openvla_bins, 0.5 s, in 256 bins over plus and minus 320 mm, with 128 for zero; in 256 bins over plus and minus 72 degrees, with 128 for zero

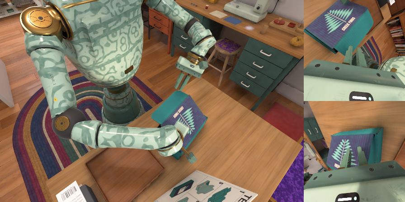R 121 143 665, 37 14 92, -51 86 8, 20. L 121 -63 720, -41 83 38, -91 -38 -16, 13. Base. Camera 746, 0 -61 -79

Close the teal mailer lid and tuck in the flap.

128 128 128 128 128 128 47 118 143 112 135 185 112 30 128 128 128
